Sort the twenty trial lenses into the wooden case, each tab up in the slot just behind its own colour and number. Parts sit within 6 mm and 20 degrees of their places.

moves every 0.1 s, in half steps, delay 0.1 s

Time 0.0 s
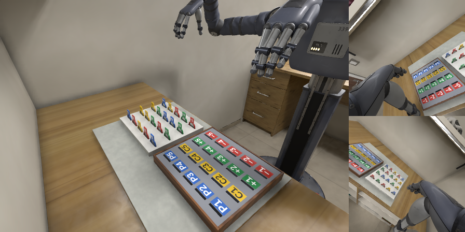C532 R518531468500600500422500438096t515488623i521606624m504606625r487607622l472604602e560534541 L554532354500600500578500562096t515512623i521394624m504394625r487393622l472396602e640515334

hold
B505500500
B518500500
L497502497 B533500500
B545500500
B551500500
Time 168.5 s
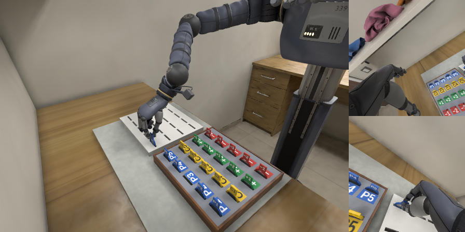C532 R478596377495600497412494453000t515539625i516556626m506543574r490540566l479539559e516523466 L545500327500600500578500562096t515512623i521394624m504394625r487393622l472396602e628489308

R514430479t500509497i501492497l501500497e494462493
R528428459i501493498m500500497r500500497e496470474
R543450435m500500497r500500497l501501498e500480453
R554476419t501507498m500500497l500500498
R557492414m500500497r500500497l500500498
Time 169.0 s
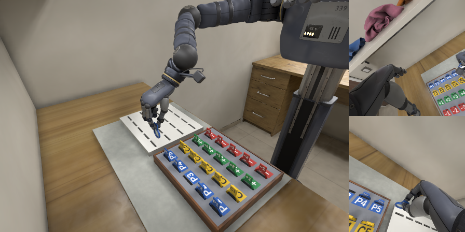C532 R487582364495600497412494453000t515541624i516555625m506544569r491540561l479540555e516516456 L545500327500600500578500562096t515512623i521394624m504394625r487393622l472396602e628489308

R557498412m500500497l500500498
R559502414500500502500e524506413
R557502416m500500497r499501498e529502416
R553512423l500501499e532512423
R545526435e534520431
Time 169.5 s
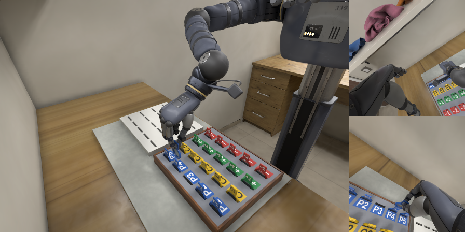C532 R502583340495600497412494453000t515540624i516555625m506544565r490541558l479540553e523519433 L545500327500600500578500562096t515512623i521394624m504394625r487393622l472396602e628489308

R526534458
R510538481m500501499r500502499
R503532497
R500522502
R498512502
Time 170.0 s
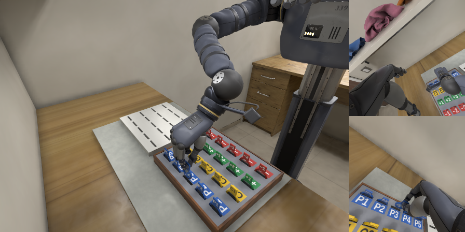C532 R506592334495600497412494453000t515540624i516555625m506545564r490543557l478541552e527524426 L545500327500600500578500562096t515512623i521394624m504394625r487393622l472396602e628489308

R500504500
hold
hold
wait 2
R502504502
R504506501
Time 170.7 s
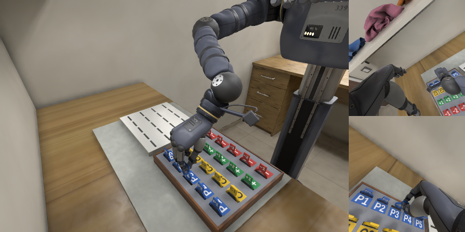C532 R506592334494600497412494453000t515540624i516555625m506545564r490543557l478541552e527525426 L545500327500600500578500562096t515512623i521394624m504394625r487393622l472396602e628489308

R504508499
R502510500
R500512500
R500510500
R500510500
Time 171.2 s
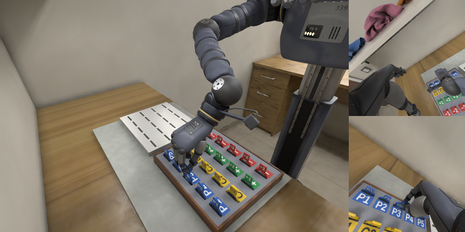C532 R506595334495600497412494453000t515540624i516555625m506545564r490543557l478541552e528526426 L545500327500600500578500562096t515512623i521394624m504394625r487393622l472396602e628489308

R500510500
R500510500
R500508500
R500510500
R500510500
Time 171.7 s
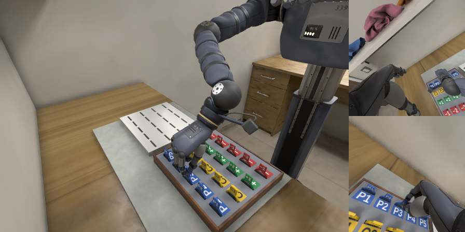C532 R506598334494600497412494453000t515540624i516555625m506545564r490543557l478541552e529528425 L545500327500600500578500562096t515512623i521394624m504394625r487393622l472396602e628489308

hold
hold
hold
Rt501504499i501496499
Rt500501500i500499500
Rt500498500i500502500
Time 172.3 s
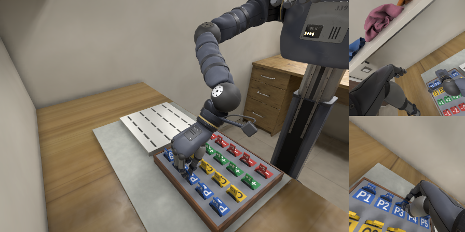C532 R506599334494600497412494453000t515540625i516555626m506545564r490543557l478541552e529528425 L545500327500600500578500562096t515512623i521394624m504394625r487393622l472396602e628489308

Rt500497500i500503500
R500496500t500496500i499504500
R500490500t500492500i499508500m500500502r500500502l500500502
R500472500t500488500i499511500m500499505r500498504l500500503e493478504
R503452503m500500504r500500504l500499503
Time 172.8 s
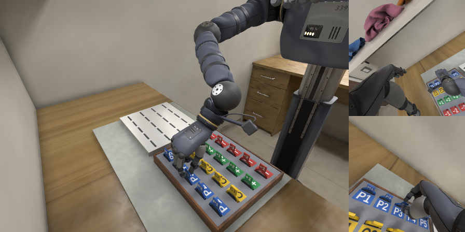C532 R506596334494600497412494453008t515531625i515563626m506545566r490542559l478541554e528526426 L545500327500600500578500562096t515512623i521394624m504394625r487393622l472396602e628489308

R510432516m500499506r500498506l500500503
R521422532m500499505l500500502
R536428554l500500502e468456550
R548442571m500500502r500500502e468462560
R555458582m500500502e473476563
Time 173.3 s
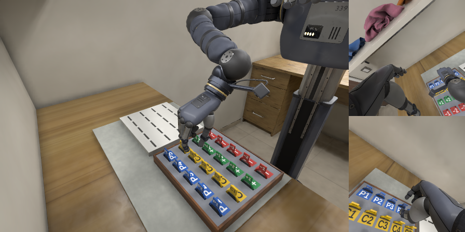C532 R514578345494600496412493453016t515525625i515569626m506543573r490540565l478540558e521516437 L545500327500600500578500562096t515512623i521394624m504394625r487393622l472396602e628489308

R558468586l501500501e477482564
R560474587e481484562
R560476589e484486559
R560476589l500499501e489486552
R558476586e492486547
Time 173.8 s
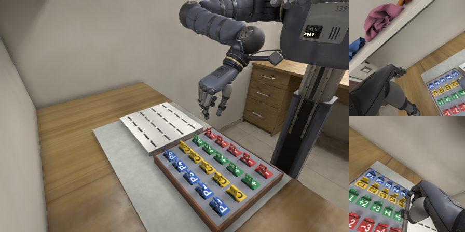C532 R530570369494600496412493453016t515525625i515569626m506543574r490540566l479540559e516512453 L545500327500600500578500562096t515512623i521394624m504394625r487393622l472396602e628489308

R551480575
R542482562
R530488545
R519492529
R512496516
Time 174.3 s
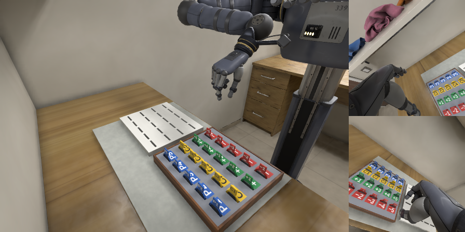C532 R540565384494600496412493453016t515525625i515569626m506543574r490540566l478539559e515510461 L545500327500600500578500562096t515512623i521394624m504394625r487393622l472396602e628489308

R508498508
R503500503
hold
hold
hold
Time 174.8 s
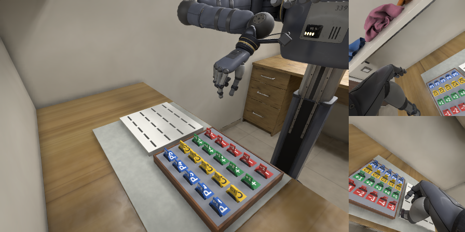C532 R541565386494600497412494453016t515525625i515569626m506543574r490540566l478539559e515510461 L545500327500600500578500562096t515512623i521394624m504394625r487393622l472396602e628489308

hold
hold
hold
hold
hold
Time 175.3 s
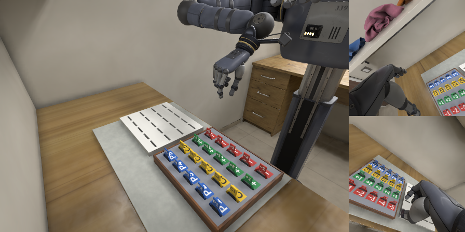C532 R541565386494600497412494453016t515525625i515569626m506543574r490540566l478539559e515510461 L545500327500600500578500562096t515512623i521394624m504394625r487393622l472396602e628489308

done
